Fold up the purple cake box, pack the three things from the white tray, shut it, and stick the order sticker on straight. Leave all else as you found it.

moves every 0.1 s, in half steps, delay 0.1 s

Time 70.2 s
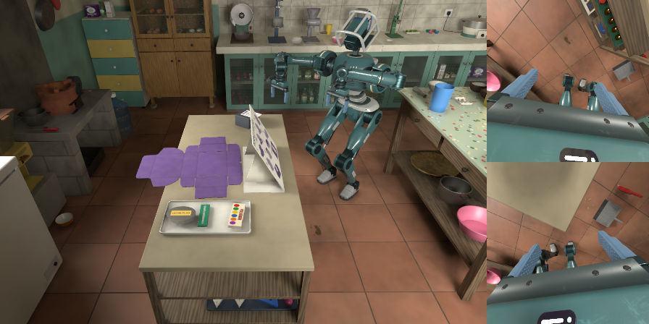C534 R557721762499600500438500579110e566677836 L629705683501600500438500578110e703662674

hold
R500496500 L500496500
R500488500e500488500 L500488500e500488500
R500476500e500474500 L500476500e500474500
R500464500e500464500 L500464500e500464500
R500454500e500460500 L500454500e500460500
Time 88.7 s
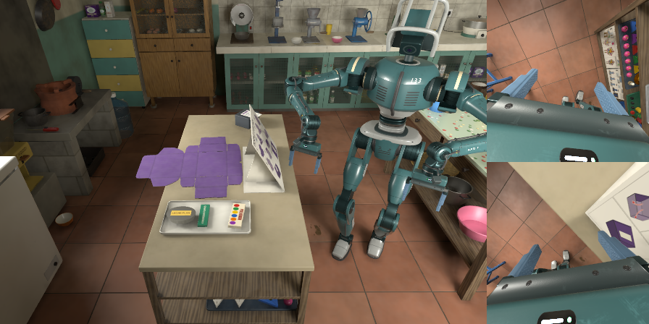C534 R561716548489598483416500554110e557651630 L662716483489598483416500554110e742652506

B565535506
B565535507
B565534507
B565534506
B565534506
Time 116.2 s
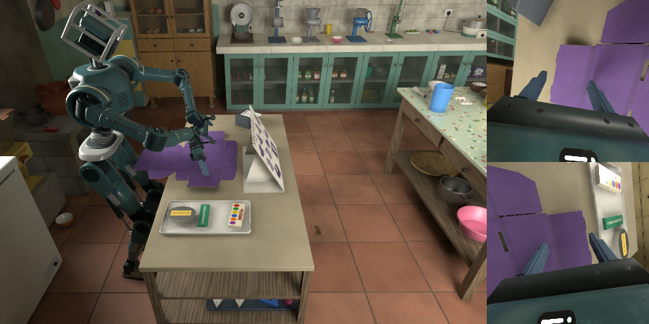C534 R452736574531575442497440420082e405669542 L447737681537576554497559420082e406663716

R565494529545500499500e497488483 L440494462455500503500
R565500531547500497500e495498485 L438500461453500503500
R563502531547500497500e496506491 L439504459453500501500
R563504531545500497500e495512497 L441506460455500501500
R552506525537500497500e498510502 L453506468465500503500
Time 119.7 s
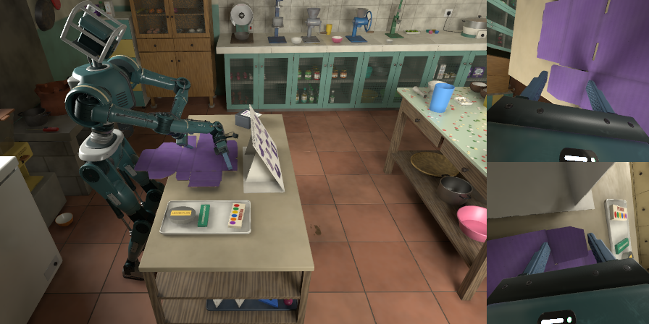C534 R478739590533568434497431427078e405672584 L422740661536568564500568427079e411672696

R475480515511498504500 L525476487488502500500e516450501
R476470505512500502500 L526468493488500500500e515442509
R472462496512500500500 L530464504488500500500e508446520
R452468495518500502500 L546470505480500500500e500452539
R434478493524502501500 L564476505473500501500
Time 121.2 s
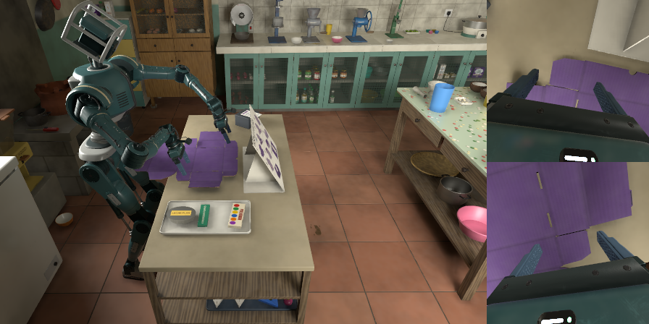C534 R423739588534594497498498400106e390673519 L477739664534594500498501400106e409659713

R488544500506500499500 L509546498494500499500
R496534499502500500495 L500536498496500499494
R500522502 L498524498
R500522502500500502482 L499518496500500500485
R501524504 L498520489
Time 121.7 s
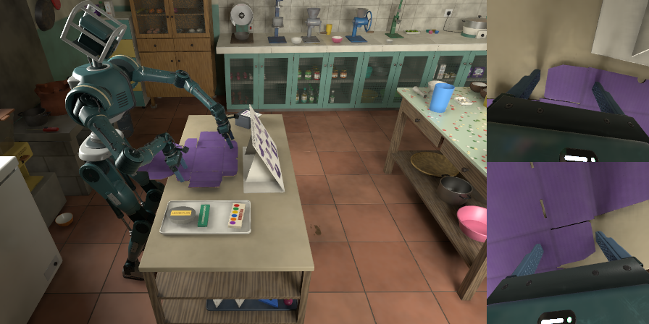C534 R420746589535594503498504400098e385678516 L480748664535594496498497400097e408666710

R500524510 L498518481
R499524514 L498518481
R499524514498500502493 L496520487500500502497
R500518512487498502500e523508529 L496514487510502502500
R500510510471498502491e542506553 L494506489528500504495
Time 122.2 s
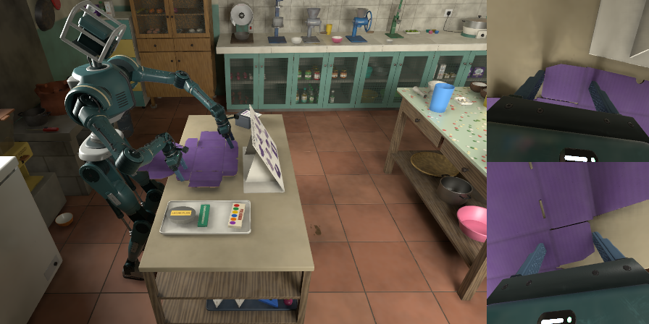C534 R420746589535594501497503400090e385678517 L480748662536593497498497400086e409666709

R500504510458498504500 L494502489538500504500
R502502513456496504490 L494500489542500504493
R501502515456496504500 L492498488542500502500
R502502519456496504491 L493500484542500502494
R502502519458496504500 L493500484540500504500e512500419
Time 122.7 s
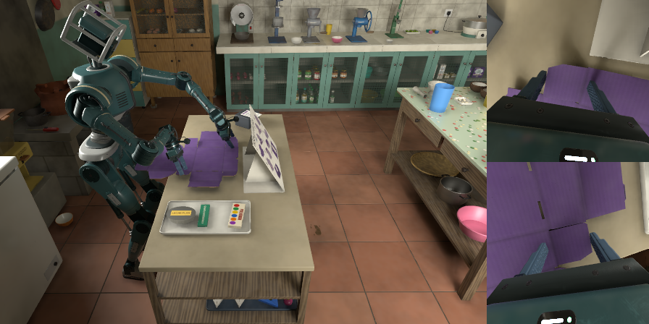C534 R420742589533588467496466406079e396679532 L480744662536588531499534406076e414663696

R502504521461496502491e535492589 L494502480540500504494
R502504521461496502500e538476593 L494502480540500504500
R501506525462496505500e532474596 L493502476538500504500
R502508521475496503500e518482571 L492504478526502501500
R503512517493494503496 L493510484510502502497
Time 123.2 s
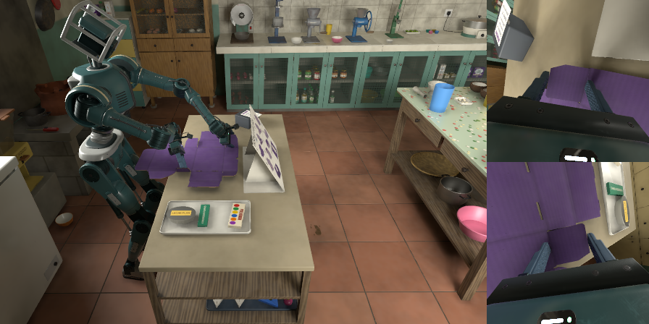C534 R420739591532570436496434425072e406676556 L480741660536571560499565424070e415665674

L493512486499500504496
hold
hold
R502510511509496504507 L492510488493500503511
R503480505518496504500e515460478 L479482494487500504500
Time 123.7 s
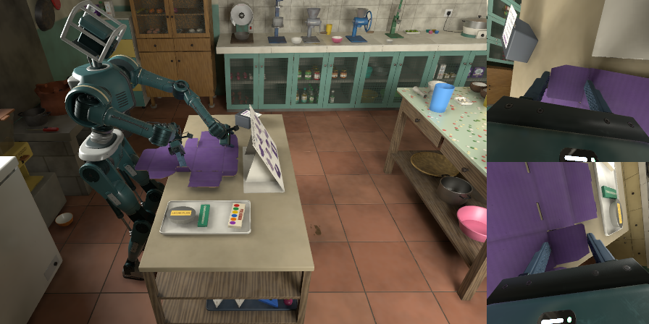C534 R420739592532566432496429430071e407674561 L480740660536567565499570428068e414666670

R503446496524496503490e526418462 L467448504481500502460
R502438482529498500460e520406441 L453438519475500501460
R497456473539500500460e502418417 L436454526467500502460
R498474469545500501460e484442399 L422472531459498502460
R498488469547500499460 L411484535453498503460
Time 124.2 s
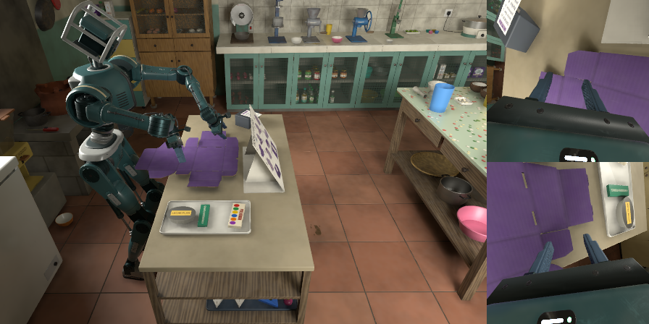C534 R420728588533582453498451413054e410657548 L468729663536581547497551414052e416654694

R496498469549500500460 L405494536449498502460
R496504467551500500460e422506368 L401502535447498502461
R498508469551500500500 L404510534446500504500
R498514469551502500500 L405514534446500504500
R498518471551502498500 L410518531446500504500
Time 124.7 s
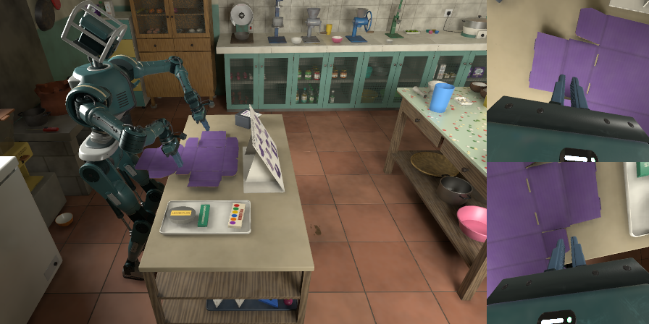C534 R420727580534594496498496400009e393654514 L443728672535594504497505400007e397651732

R497524475553500498500 L417524526447500502500
R496530477551500498500 L430530523447500502500
R498540479551500500500 L441540521446500504500
R499546484549500500500 L454546517451500502500
R500544490537500497500 L476542509461500500500
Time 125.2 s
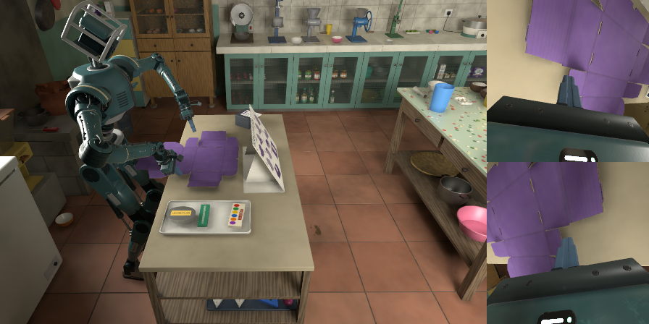C534 R419735573534585540497543410000e366655495 L423736679532585458498456410000e366652753

R499536494525500499500 L491534506473500501500
R500518498512500500500 L499518504488500500500
R502504500
hold
hold
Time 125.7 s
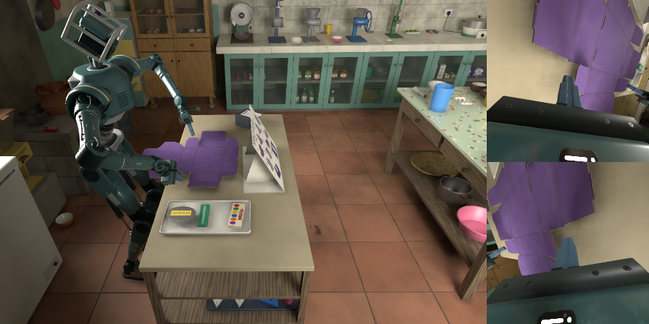C534 R419741572535577553498557418000e362656494 L421742681533577445498442418000e362653754

hold
R501518515498496508500e534498513 L505518495504508509500e531500490
R500532529495490517500 L506532489509514518500
R504526533493490517500 L508526479509512516500
R501510535494494509500 L500510467506508509500
R501498537497498504500 L497496463503504505500
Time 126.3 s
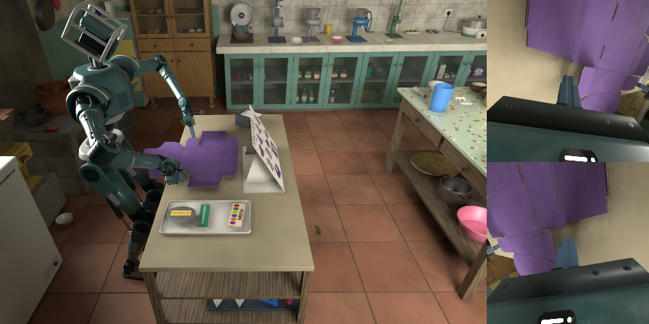C534 R419746577525582552497554416000e372657498 L422747678521582447497446416000e370654751

R502492539 L497490465
R501480535 L500480467
R500470533500500500500 L498470467502500500500
R500470539498500502500 L499470463
R500470543 L498472459502500500500
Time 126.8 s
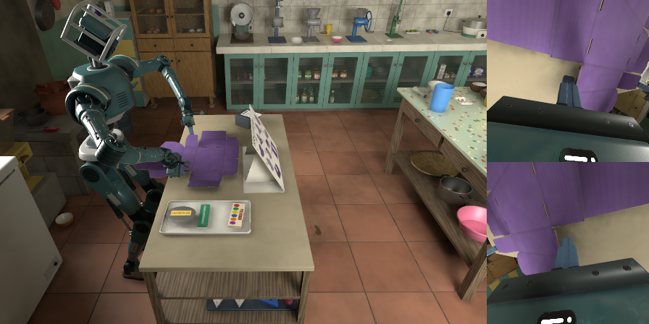C534 R420741586523583551497553415000e376658501 L422742669519583448497448415000e375654749

R501476547 L499476453
R502482553e533506527 L498480447e532502484
R503492556 L498492447500500498500e538508475
R504502554498500498500 L498502447
R502512549 L498514451500500500500
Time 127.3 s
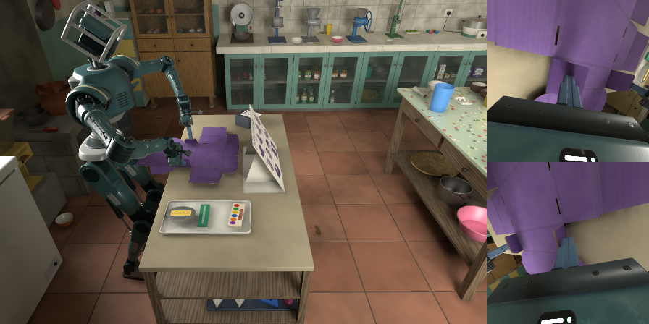C534 R420736599523584550496552414000e384659507 L421736657519584449497449414000e382655745

R502520543 L498522457502500500500
R501526535500500500500 L499526465
R500530529 L499528473
R500528520 L500528482
R500524512 L499526485
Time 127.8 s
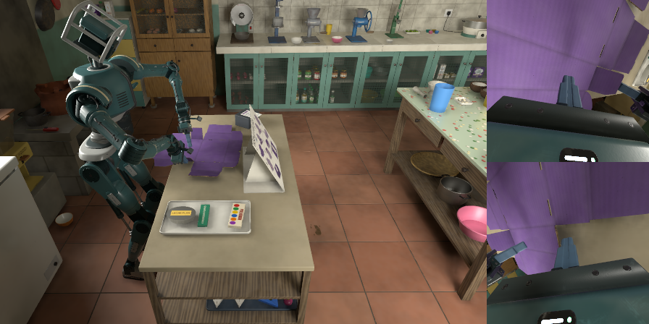C534 R420741610523584549497551414000e390667516 L421742646519585450497450414000e390662737

R500520508498500500500 L500520492
R501514504 L501514496
R500508502 L500506498
R499496496 L499496504
R496464477e493466474 L497464524
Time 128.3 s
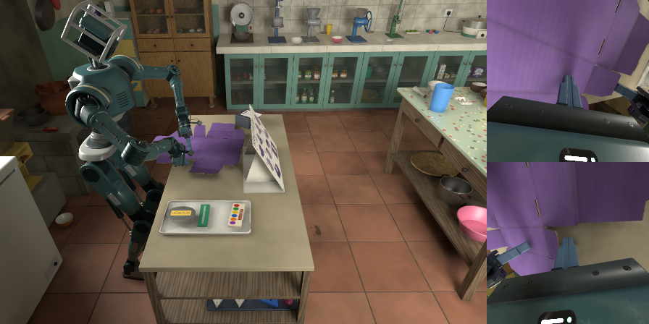C534 R420746612523585548497550413000e391670519 L421746643519584450497450414000e391665735

R497430453 L499430547
R508420438 L513420560
R527426434502500500500 L531426561
R549440436 L553440560498500502500e473452525
R567452438504498501500 L570452557
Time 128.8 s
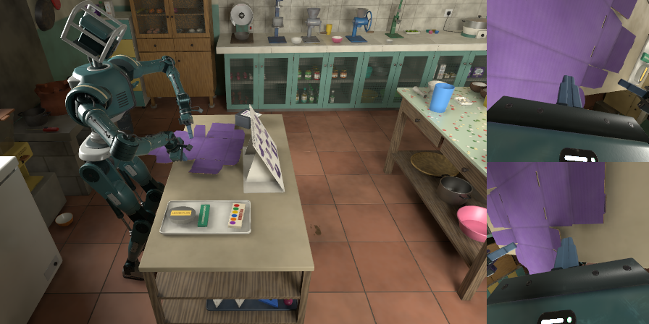C534 R422730599524584548497550414000e385657507 L424730656519584450497450414000e382653745

R579466440 L583466553498500502500
R580478447502500500500 L582478547496502501500
R551488467 L553488529
L518498510
R500500500500500500500 L500500500
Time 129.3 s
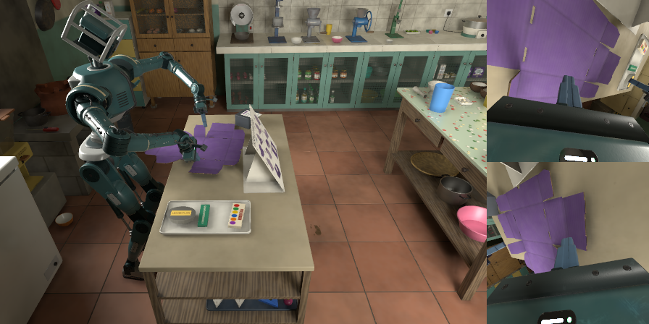C534 R441721585523583550497552415000e382650504 L443722669518583448497447415000e382649746

hold
hold
R539502477 L541502520
R576504456502498502500 L580504538500500502500
R591514451503498505500e529516526 L596512542499502504500
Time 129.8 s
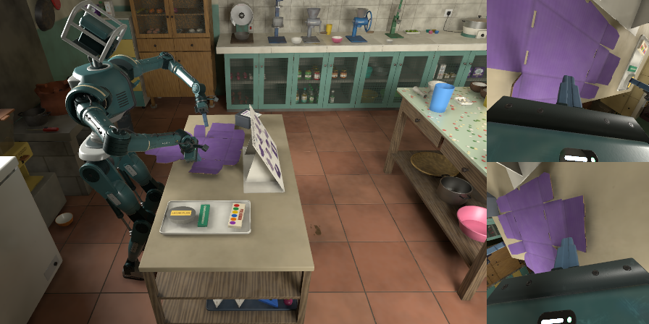C534 R444721583523583550497552415000e383650504 L446722671518583448497448415000e383649745

R591524455501498504500 L595522537499502504500
R587536462499496504500 L591536533499502504500e558528444
R582552469499496504500 L586552527499502504500e563536431
R571570484500498502500 L575568513502502502500
R556580497500500502500 L557580499502502500500
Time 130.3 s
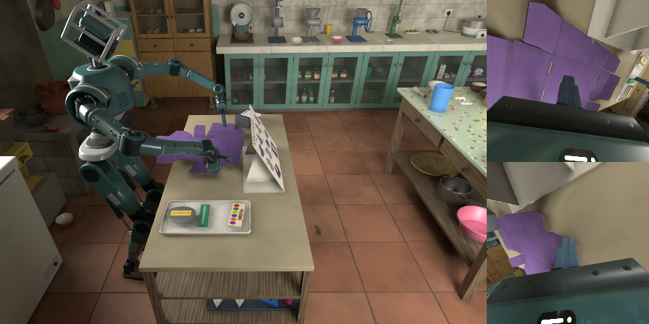C534 R468729571517584552497553415000e393659516 L471730680513583446497446416000e397657731

R533574509500500502500 L533574490
R513556515 L513558484502500500500
R505532527 L504532472
R504512540 L500512459
R502498541e508492512 L498498459
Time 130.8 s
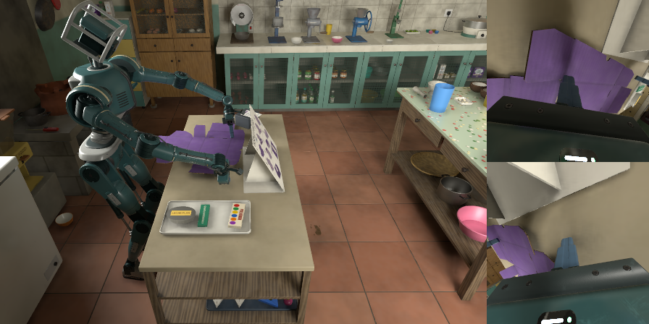C534 R476746574516584552497553416000e400670532 L479746677511584447497447415000e405669714

R500488539e509486506 L499490463
R502478533498500500500e506480501 L498478469
R502470529 L498470471502500500500
R502466531498500500500 L500466469
R501468537 L499468463502500500500e506472499
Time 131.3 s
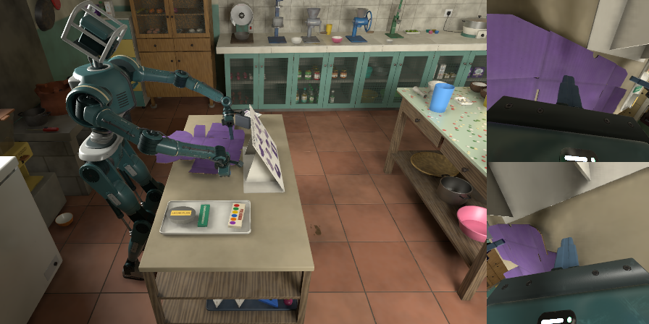C534 R477743584516584552497553415000e402667534 L479743668512584447497447415000e406666715

R501474545 L498474457e512474492
R500480549498500500500 L498480451
R500494549 L498494449502500500500
R502502549 L498504449
R502514549 L498514451
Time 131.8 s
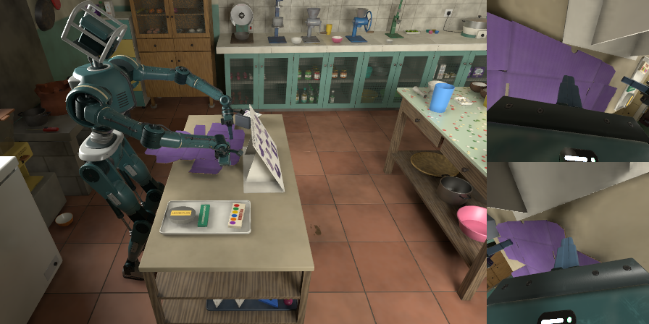C534 R477736596516585550497551414000e405663538 L479736655512585449497449414000e409661712

R502520543498500500500 L498520459
R501526537 L501526465
R501528527 L500528471502500498500
R500528518 L500528480
R502524513500500500500 L498524487
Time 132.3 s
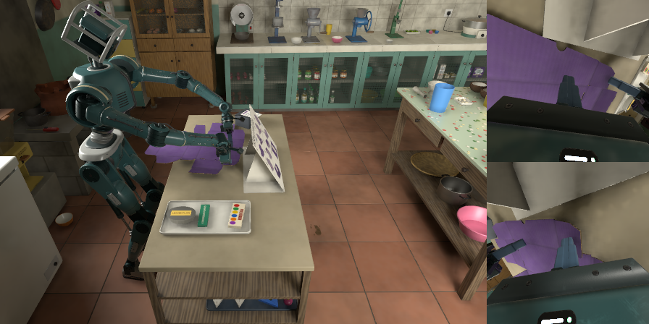C534 R477741608516585549497550414000e407667547 L478742644512586450497450414000e411664704

R500520510 L500518492
R501514506 L501514496
L500508498
hold
hold
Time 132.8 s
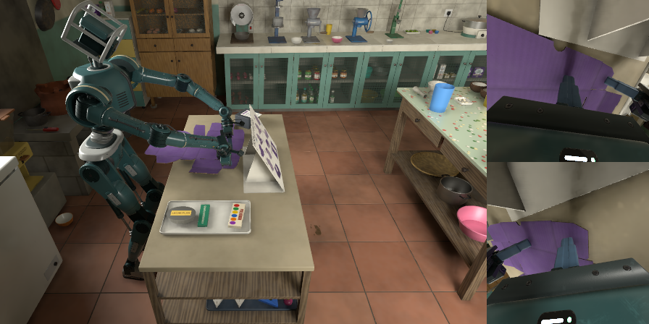C534 R478746610516585549497550414000e407670552 L478747641512586450497450413000e411668701

hold
R496484489498500500540e504480482 L489464522502500498540e498462542
R492464478498500502540 L475430544505498495540e487430583
R493454472496500501540 L457422553509496487540e476416597
R495456475494500501538 L440436545512496482540
R499460475490500500500 L436454536515494478532
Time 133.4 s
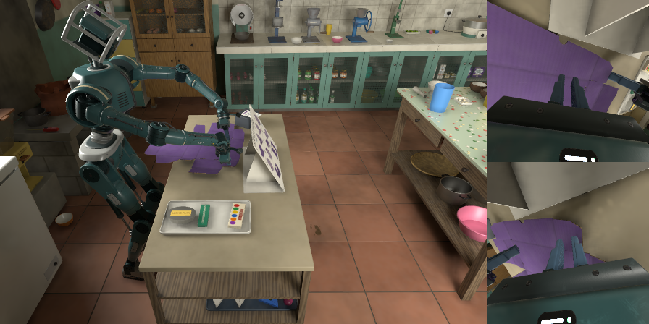C534 R476740606516586548497549413021e408664545 L473735649518587454496454412018e409655715

R498466477488500500500 L433472527515494478500
R500470480488500500500 L433482519515494478500
R502474480485500501500 L434490513516494479500
R503476484485500501500 L437496510515494478500e472524537
R503480484484500501500e505484505 L435498509515494475500e463556542
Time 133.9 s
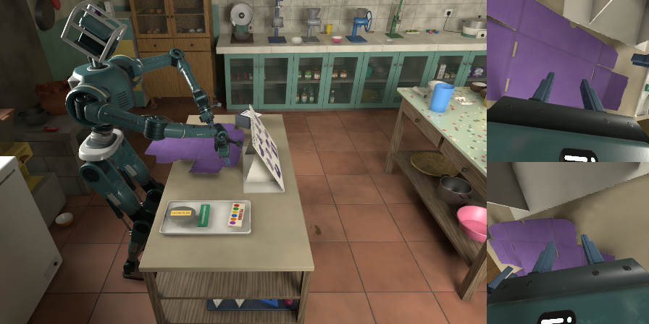C534 R476730600516591538496539408050e408655541 L455727655538586467492468406050e401640729

R505480485479500502500e509470518 L424500511520492469500e470562529
R507480485475500501500 L413500509523490466500
R511482486475500501500 L407500508521490465500
R509490487475500501500 L407504508521492467500
R510492490475500501500 L407510506518494471500e510566469
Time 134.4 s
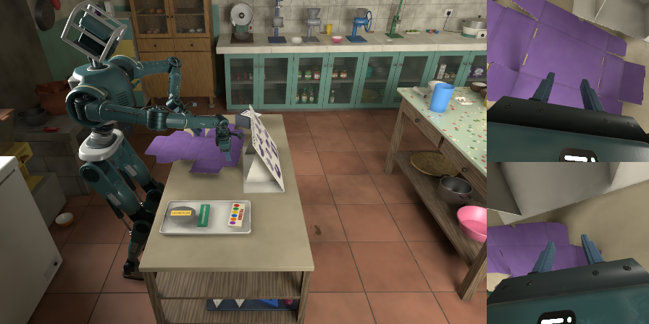C534 R478725596515597519496520402050e411648546 L432727658563576486493488401050e394655735

R509494494475500501500 L409514506515496476500
R507496495480500500500 L428514504509496484500e495568476
R505496497488500500500 L453512503e482554488
L475508501503500496500
hold
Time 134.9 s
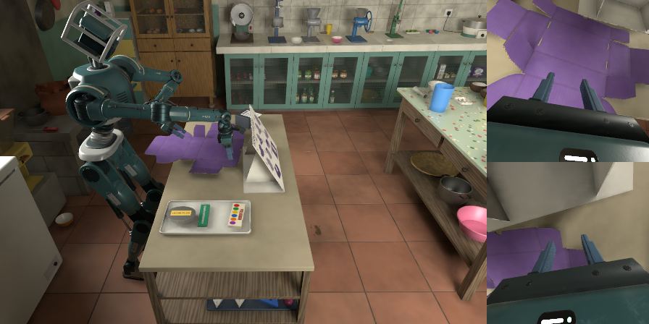C534 R480724594514599500496501400050e412645555 L411730659576565497497499400050e393672729

R500502500
hold
hold
R487486495500500498460 L533480511503502515520
R474472489503500496460 L563464521504504529500
